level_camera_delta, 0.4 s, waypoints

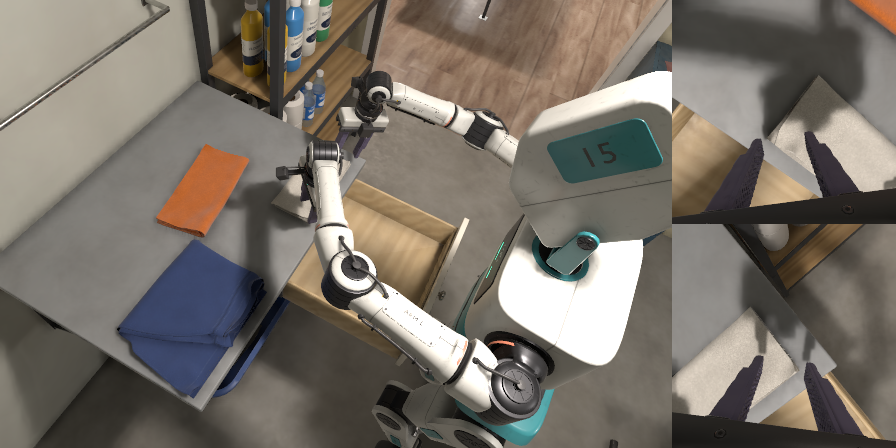R 147 979 895, -18 98 5, 95 16 25, 55. L 46 980 690, -6 99 15, -34 -16 93, 55. Base. Camera 1201, 10 83 55, 99 -12 0

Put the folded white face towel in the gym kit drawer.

R502537490 L502537499500499500500
